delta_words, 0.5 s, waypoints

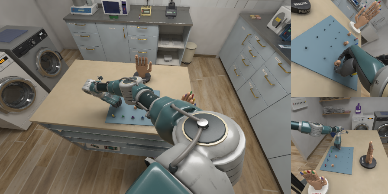R -202 688 451, 3 100 0, 100 -3 -8, 12, tips 15 28 124, 15 66 125, 6 43 74, -10 40 66, -22 39 60. Base. Camera 717, 0 80 60, 100 0 0

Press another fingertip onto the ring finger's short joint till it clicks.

R right 0 tipaway 0 close 12t500506500i501492499m500500500r500500500l500500500 B500500500
